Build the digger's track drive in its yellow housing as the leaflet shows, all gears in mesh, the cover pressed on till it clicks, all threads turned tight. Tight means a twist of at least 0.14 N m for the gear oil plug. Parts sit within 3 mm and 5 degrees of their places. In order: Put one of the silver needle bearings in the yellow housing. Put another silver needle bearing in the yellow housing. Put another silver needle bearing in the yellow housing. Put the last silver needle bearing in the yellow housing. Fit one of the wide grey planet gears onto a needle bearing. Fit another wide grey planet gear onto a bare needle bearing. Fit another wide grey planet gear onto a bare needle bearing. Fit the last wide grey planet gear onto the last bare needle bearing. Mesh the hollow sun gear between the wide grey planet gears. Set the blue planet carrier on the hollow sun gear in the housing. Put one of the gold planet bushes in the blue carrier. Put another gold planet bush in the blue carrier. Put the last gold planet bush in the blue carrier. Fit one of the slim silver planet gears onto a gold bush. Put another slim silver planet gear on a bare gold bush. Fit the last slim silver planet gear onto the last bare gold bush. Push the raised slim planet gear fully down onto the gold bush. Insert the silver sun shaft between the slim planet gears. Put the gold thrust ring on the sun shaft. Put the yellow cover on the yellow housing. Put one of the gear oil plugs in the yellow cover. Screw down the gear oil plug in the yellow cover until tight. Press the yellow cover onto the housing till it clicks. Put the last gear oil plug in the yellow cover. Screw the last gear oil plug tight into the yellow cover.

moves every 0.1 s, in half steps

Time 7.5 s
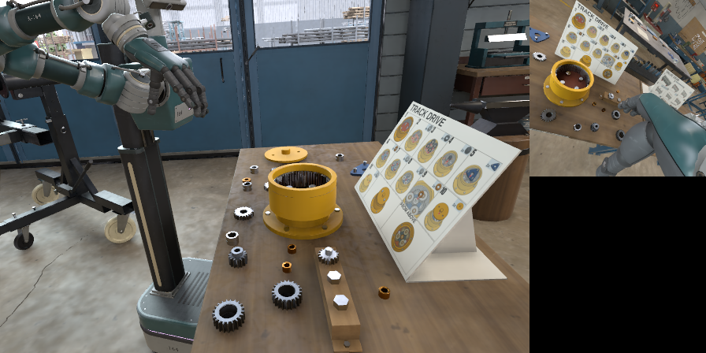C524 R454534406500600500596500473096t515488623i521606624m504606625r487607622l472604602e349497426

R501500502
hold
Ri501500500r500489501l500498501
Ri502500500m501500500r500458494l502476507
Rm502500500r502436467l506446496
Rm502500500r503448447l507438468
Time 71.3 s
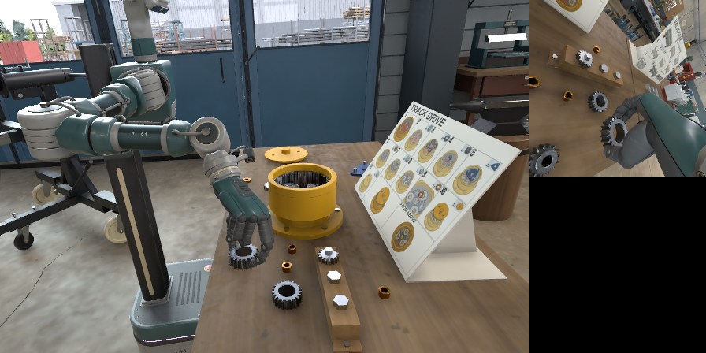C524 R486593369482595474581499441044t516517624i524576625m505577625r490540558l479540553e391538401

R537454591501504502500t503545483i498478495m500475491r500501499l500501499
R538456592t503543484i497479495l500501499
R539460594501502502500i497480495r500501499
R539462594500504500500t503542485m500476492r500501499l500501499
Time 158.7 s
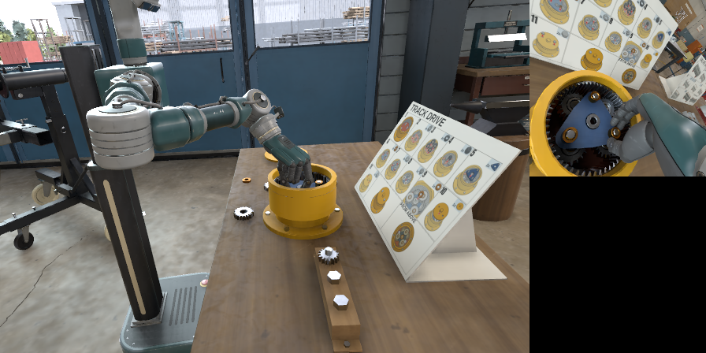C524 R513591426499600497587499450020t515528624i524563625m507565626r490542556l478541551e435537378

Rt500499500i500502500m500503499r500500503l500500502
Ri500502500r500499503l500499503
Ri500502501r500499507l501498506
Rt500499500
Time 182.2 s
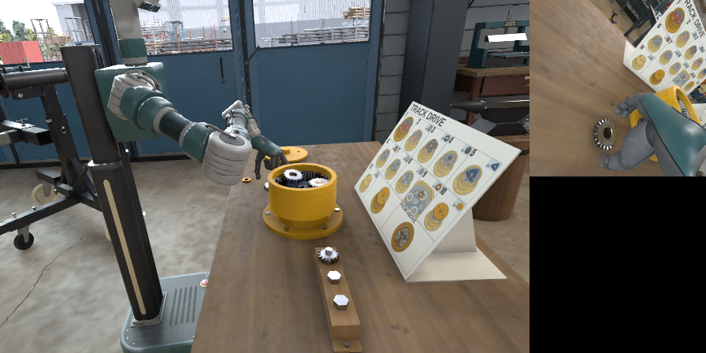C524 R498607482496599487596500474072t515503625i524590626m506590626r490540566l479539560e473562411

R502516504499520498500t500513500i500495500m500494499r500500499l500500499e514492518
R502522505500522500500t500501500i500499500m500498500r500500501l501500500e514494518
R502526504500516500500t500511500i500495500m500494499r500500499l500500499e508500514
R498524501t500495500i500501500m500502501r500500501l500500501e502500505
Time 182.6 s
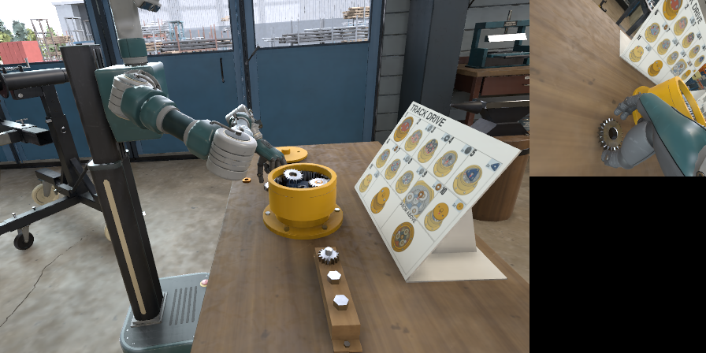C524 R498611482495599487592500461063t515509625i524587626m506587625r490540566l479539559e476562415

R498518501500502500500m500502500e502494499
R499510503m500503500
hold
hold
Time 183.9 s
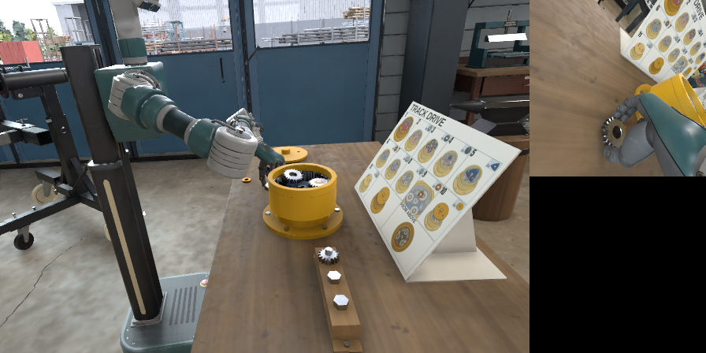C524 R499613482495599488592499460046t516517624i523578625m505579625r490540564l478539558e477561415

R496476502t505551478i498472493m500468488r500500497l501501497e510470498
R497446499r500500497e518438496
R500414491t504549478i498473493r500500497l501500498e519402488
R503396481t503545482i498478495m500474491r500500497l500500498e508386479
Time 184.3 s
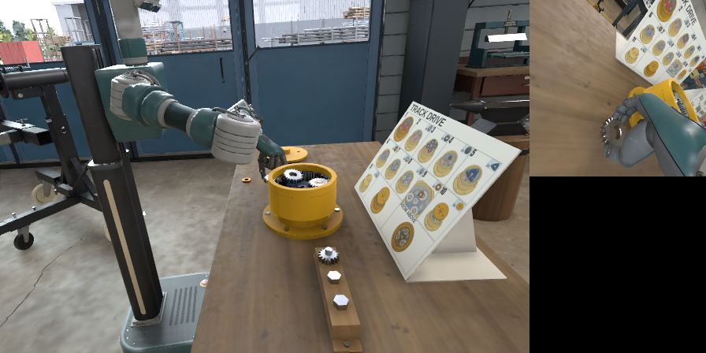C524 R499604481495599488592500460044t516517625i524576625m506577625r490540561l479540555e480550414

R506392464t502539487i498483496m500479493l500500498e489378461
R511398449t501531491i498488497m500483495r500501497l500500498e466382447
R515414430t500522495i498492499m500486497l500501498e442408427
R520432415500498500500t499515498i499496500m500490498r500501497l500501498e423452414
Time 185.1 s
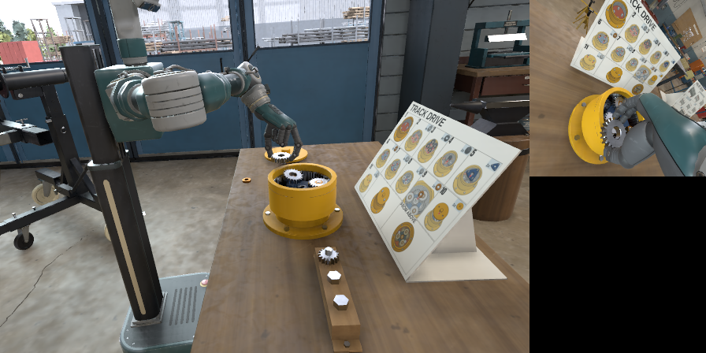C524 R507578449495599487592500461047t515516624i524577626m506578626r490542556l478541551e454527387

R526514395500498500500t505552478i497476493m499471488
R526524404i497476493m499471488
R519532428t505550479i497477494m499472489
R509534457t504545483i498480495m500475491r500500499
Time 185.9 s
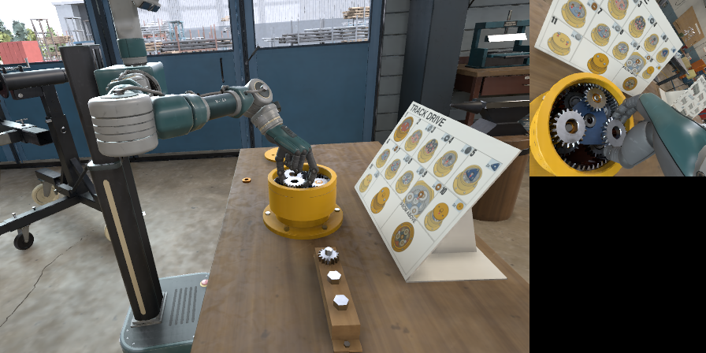C524 R513586426495599487593500462046t515516624i524576625m506577626r490543556l478541551e437532379

Rt500512498i499496499m501491497
Rt500519496i498493499m500487496r500500501
R497496503t502533492i498487498m500481494r500499501l500500501
R498496505t505548482i497478495m499473490
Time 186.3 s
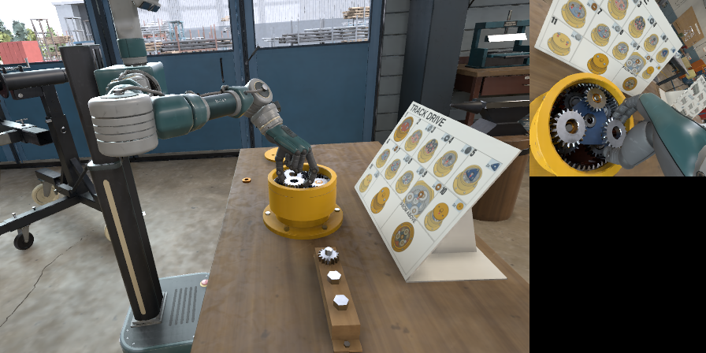C524 R513586426495599487593500462047t515516624i524577625m506578625r490543556l478542551e437532379

Rt506553477i497475493m499470488
hold
Rl501500500
Rt504547481i498478494m500473490r500501499
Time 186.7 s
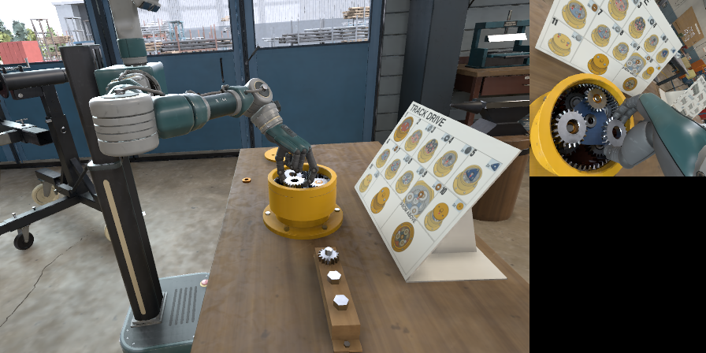C524 R513585427495599487593500462044t515517624i523576625m505577625r490543557l478542551e438532379

R496498502t503540486i498482496m500477492l500500499
R494500501502500499500t502532491i499486497m501481494
R494504501t501524495i499490499m501485496r500500499l500501499
R496508502t500518497i499493499m501488497
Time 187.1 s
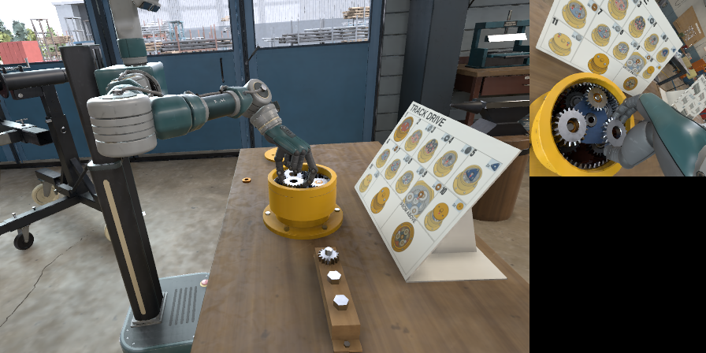C524 R512586427495599488593500462046t515516624i524576625m506577626r490543556l478542551e437533378

R499512503t500515497i498495499m500489497
R499514503t501518497i498494499
R496512502t502528494i498490499m500484496r500500501l501499501
Rt504542486i498482496m500476492
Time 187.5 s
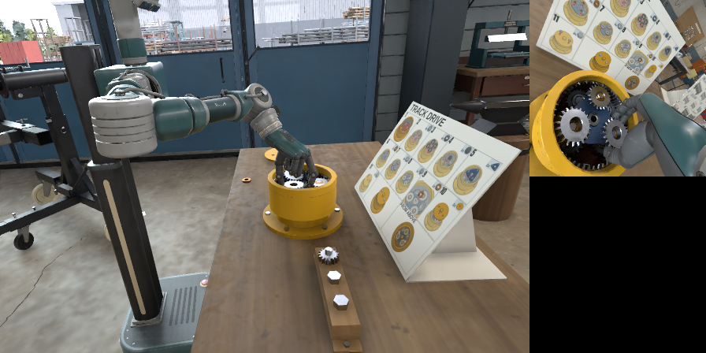C524 R513588427495599488593500462047t515515624i524577625m506577625r490543555l478542550e437533378

Rt506552478i497476494m499471489
Rt506552477i497475493m499470488
hold
R498500501500504500500t505547481i498477494m500473490
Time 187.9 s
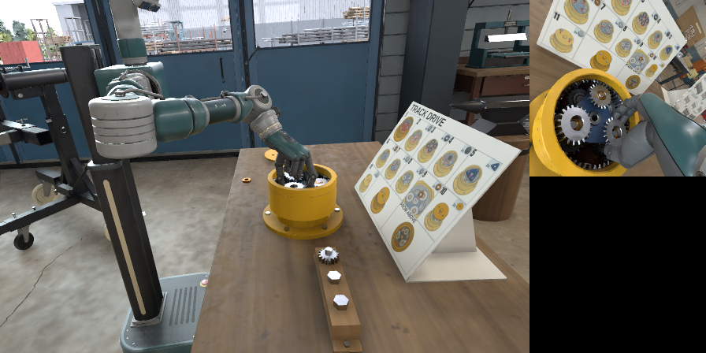C524 R512589427495599488593500462044t515518624i523577625m505578625r490543556l478541551e437533378

R498504496500510500500t504541485i498480495m500476492r500500499
R498506496500512500500t503534490i498484497m500480494
Rt502526494i499489498m501484496l500501499
R497502499t501513498i499494499m501491498
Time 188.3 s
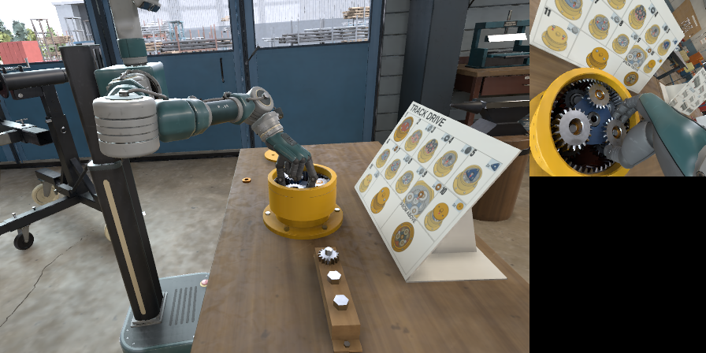C524 R513590426494599489590500457046t515517624i524577625m506578626r490543556l478542551e438533379

Rt500501500i500499500m500499500r500500501l500500501
Rt500500499i499501500m499500500r500500501l500499501
Rt500500499i499501500m499501500
Rt500500499i499502500m500501500
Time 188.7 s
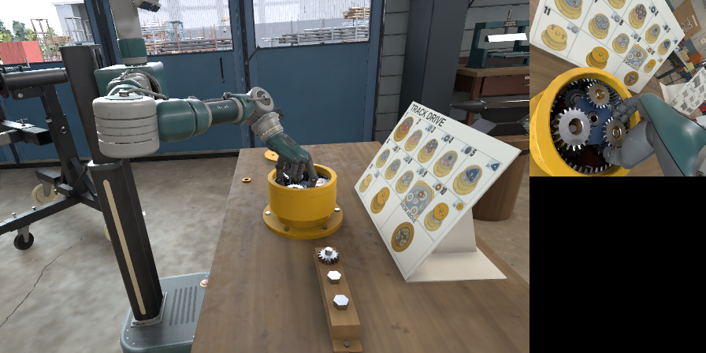C524 R513591426494599489590500457050t515514624i524579625m505580626r490543557l478541551e438533379

Rt500499500i499502500m500502500
Rt500493500i500507500m500507499r500499502l501500501
Rt500494500i500507499m501506499r500497504l500500503
Rt500497501i500505500m501503500r500497504l500499503
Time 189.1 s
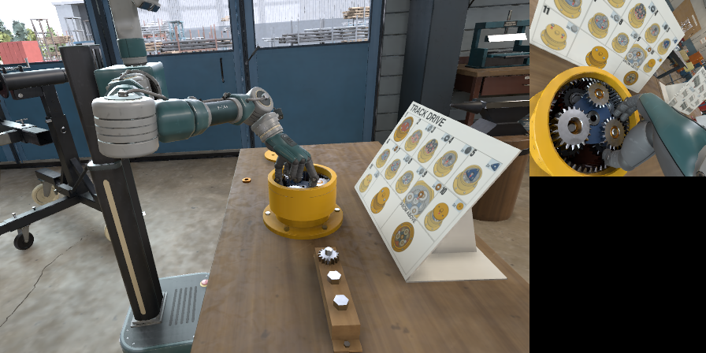C524 R512591426494599488590500457061t515509624i524585625m506585625r490542558l478541552e438533379

Rt500502500i500499500m501500500r500497504l501498506
R499498503i500496500r500498503
Ri500495500r500500502
Rt500501500m500499500r500500502l500500502
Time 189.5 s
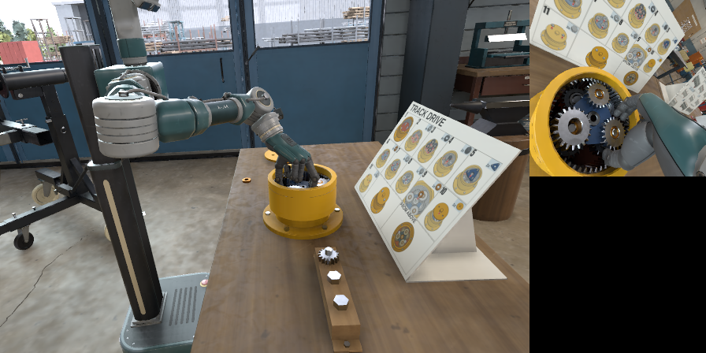C524 R513591426494599488590500457058t515511624i524583625m507585625r490539563l479539558e438533379

R498496501m500497500
R498484501r500500502
R496460502r500501501
R497442503504500498500r500501501
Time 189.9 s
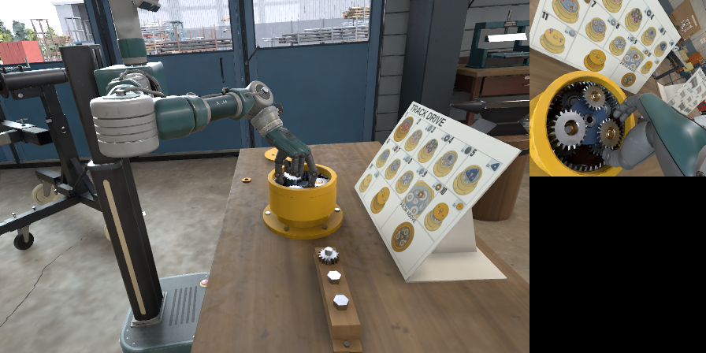C524 R513585426494599489590500457056t515511624i524582625m507582625r490539565l479539559e438533379

R496434502507500497500r500501501
R496448502509500496500
R496472502
hold
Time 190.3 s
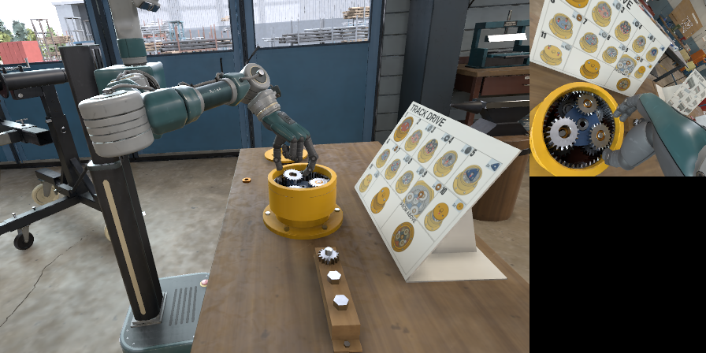C524 R512577426496600493590500456056t515511624i524582625m507582625r490540566l479539559e435532378

hold
R499496513505486498500t500498500i500503500m500503500
R500492524513474494500t500497500i500504500m500504500
R499490529515468494500
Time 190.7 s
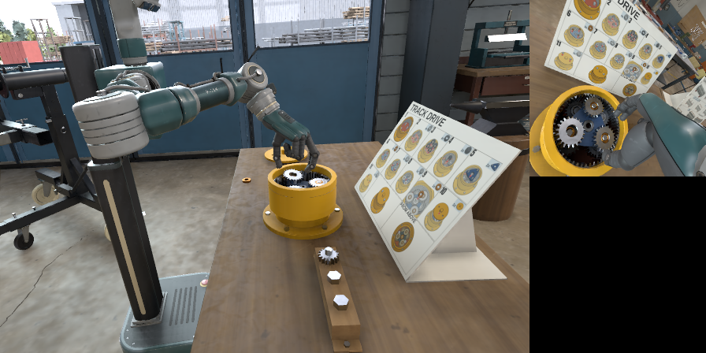C524 R513576429499600498595500467060t515509624i524585625m507585625r490540566l479539559e433532377

R500492526515468495500t500498500
R500496526516466497500
R500498526519466498500
R500498524519468498500
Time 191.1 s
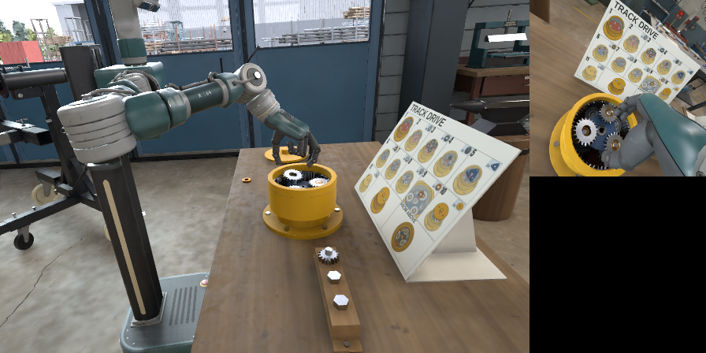C524 R513575435499599510600501491062t515508624i524585625m507586625r490540566l479539559e428533376

R500500524517468499500
R501502523517468499500
R501506523518466501500
R501510522517466504500
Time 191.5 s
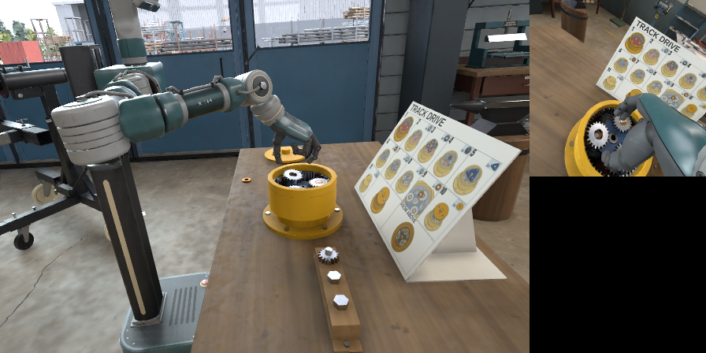C524 R514576439495598521599502515062t515508624i524585625m507586625r490540566l479539559e425534375

R501514522517468504500
R502520519517468504500
R501524513515468504500
R501528508512472503500
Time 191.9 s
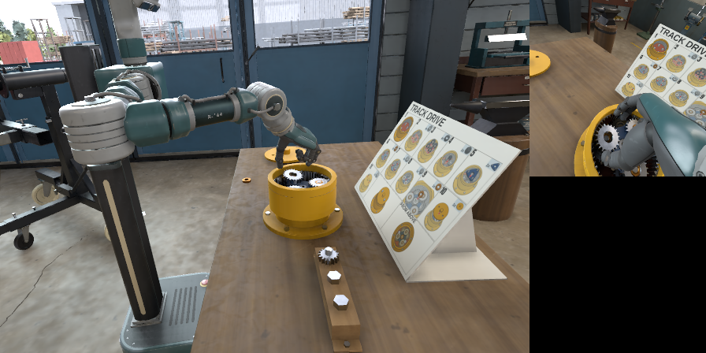C524 R514581443486594530593502537062t515508624i524585625m507586625r490540566l479539559e427534376

R500528504510480502500
R499518503505488502500
R496506502503496501500
hold
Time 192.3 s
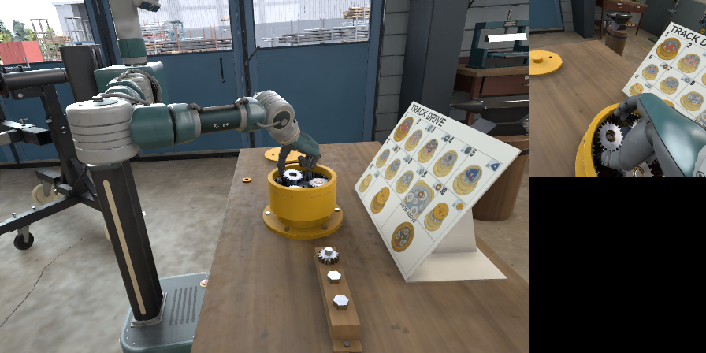C524 R514584443482593532590502544062t515508624i524585625m507586625r490540566l479539559e429534376

hold
R499498503
hold
R497504503
R495516502
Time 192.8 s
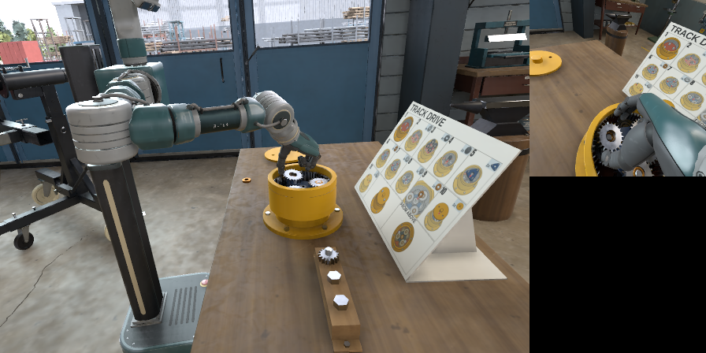C524 R514585443483593532590502544062t515508624i524585625m507586625r490540566l479539559e429534376

R493526503
R495526502
R496518502
hold
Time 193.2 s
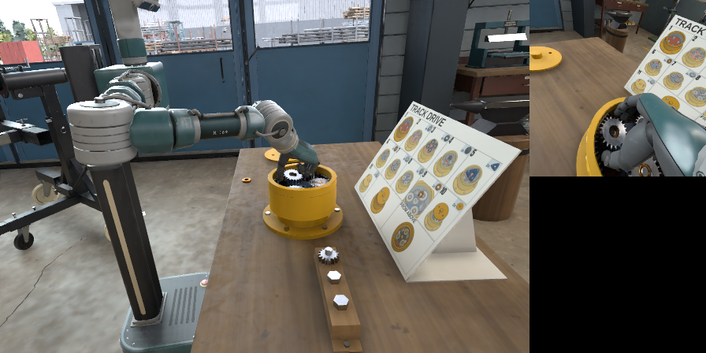C524 R513590443482593532590502544062t515508624i524585625m507586625r490540566l479539559e429535376

hold
R499500503t500504500i500497500m500497500
Rt500509500i500491500m500492500
Rt500512500i500488500m500488500
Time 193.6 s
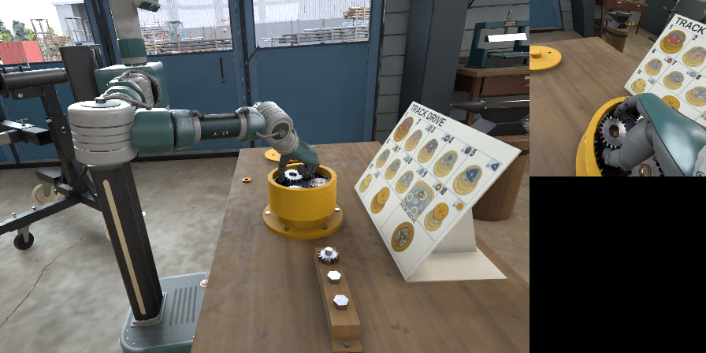C524 R514590443482593532590502544053t515513624i524580625m507581625r490540566l479539559e429535376

Rt500504500i500499500m500499500
Rt501514499i499496500m499497499r500500498l500500499
Rt502527495i499490499m499491497r500500497l501500497
R497498503497500499500t502534492i499484498m499486496
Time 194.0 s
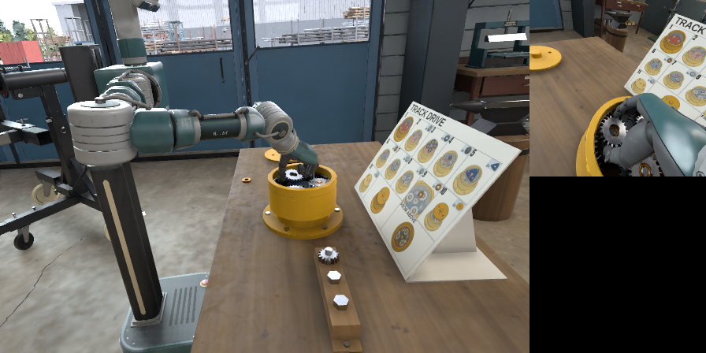C524 R513590443483593532590502544048t515517624i524580626m505579625r490540564l479539558e429535376

R497494503491500495500t502531492i499483497r500500497
R496492506487500490500t502534491i498479496m500483496r500500497l501500498
R496490506484502489500l500500498
R495488504483502490500t503533490r500500497l500500498
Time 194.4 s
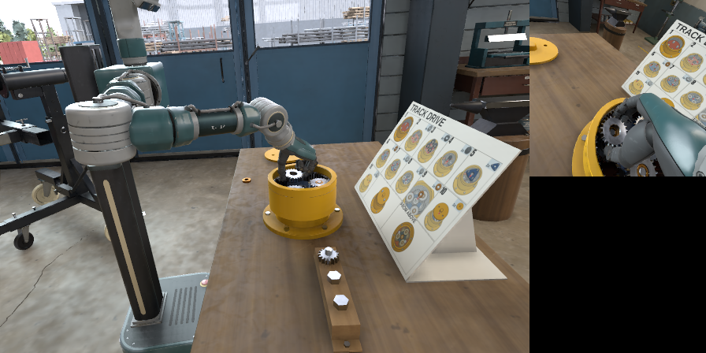C524 R513589443488597523590501543046t514517625i524578626m505577625r491540561l479539555e429535376

R493488505482502488500t504534490m501485496l500500498
R495490504482502488500r500501497l500501498
R495494504
R497494503
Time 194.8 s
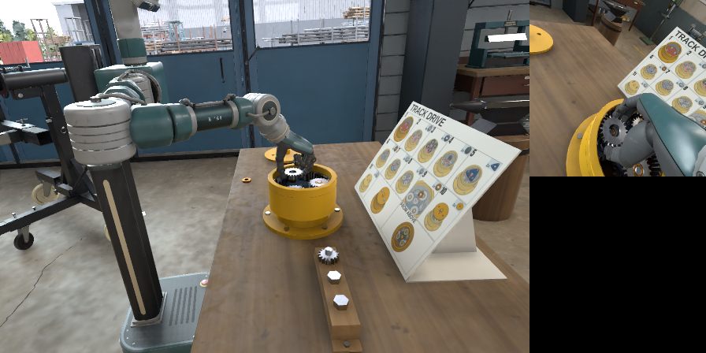C524 R513588444494599514591499542046t514517625i525578626m506577625r491541558l479540553e428534376

R499496503r499501499l500501498
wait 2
Rr500501499l500501499
R496498502
R496500502
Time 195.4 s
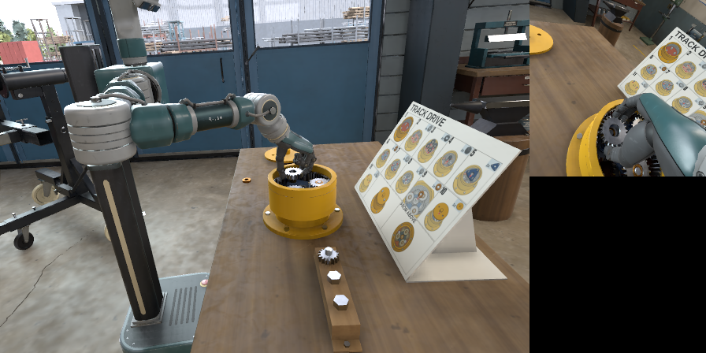C524 R513587444494599514591499542046t514517625i525578626m506577625r490542556l478542551e428534376

hold
hold
hold
R496498502497504499500
R496498500497508499500
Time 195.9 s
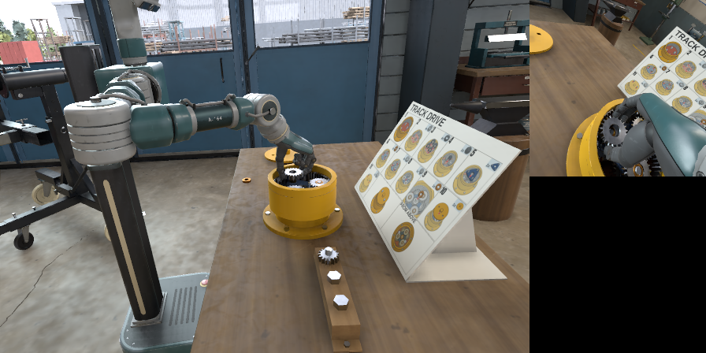C524 R513588444494599514591499542046t514517625i525578626m506577625r490542556l478542551e428534376

R496500502
R498506501
R498510501t505534490i497480496r500501500
R496510502
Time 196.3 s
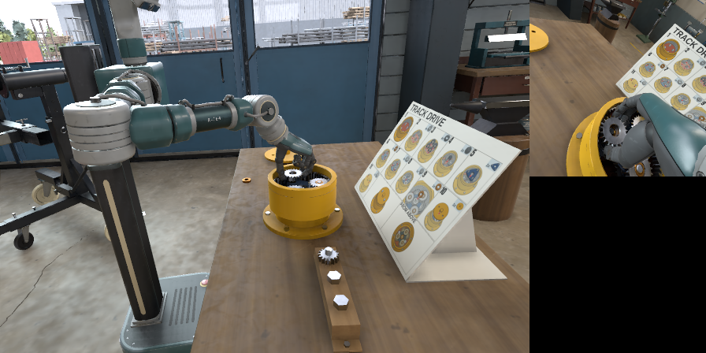C524 R513589444495599514592499539046t515517625i525578626m506577625r490542556l478542551e428534376

R496508502
hold
hold
hold
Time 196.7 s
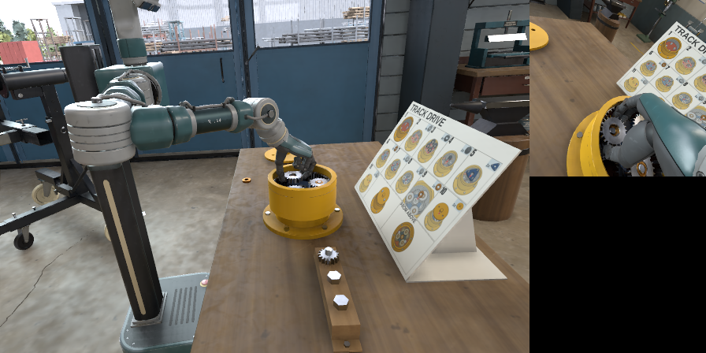C524 R513590443495599513592499539046t516517625i524579626m506577625r490543556l478542551e428535376

R494500501500508500500
R493504499500512500500t502526493i498484497m500489497
R493504499500510500500t500509499i499495500m500496500
Rt500499500i500501500m500501500
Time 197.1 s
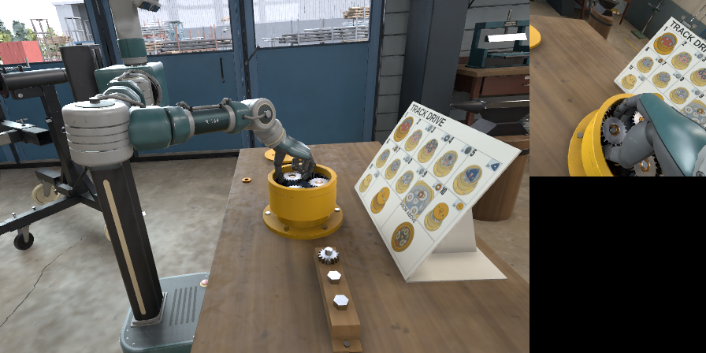C524 R512591443496599514594499533048t517516625i525580626m506578626r490543556l478542551e427535376

Rt500499500m500501500
R496498502498500501500t500498500i500501500m500501500
Rt500498500i500501500m500501500
Rt499494500i499503500m500504500r500499501l500499501
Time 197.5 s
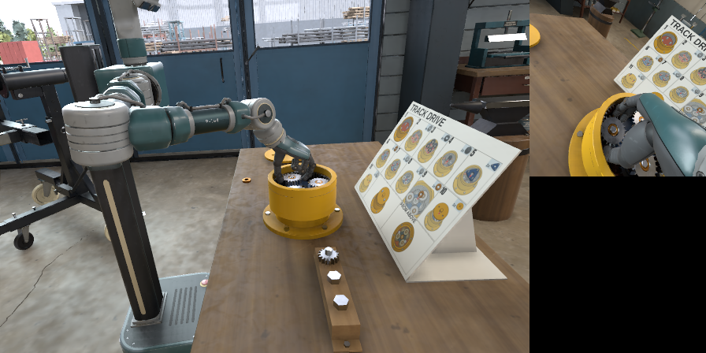C524 R512591443495599513594500533052t516514625i525583626m506581626r490543556l478542551e427535376

Rt499494499i499503499m500505499r500498504
Rr500499503l500499504
Rt499495500i500499500m501500500r500499507l501497505
Ri500497500m500497500r500499505l501498506
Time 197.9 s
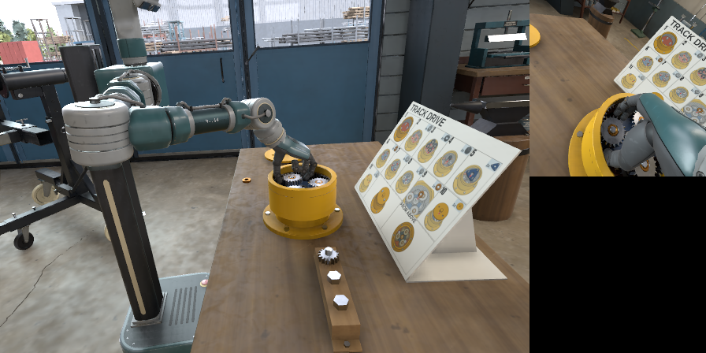C524 R512591443495599513594500533058t514511624i524585625m506585625r490541562l478539555e427535376

Rr500500504l500500503
Rr500500502l500501503
Rt501498500r500500502l500500502
R496494502
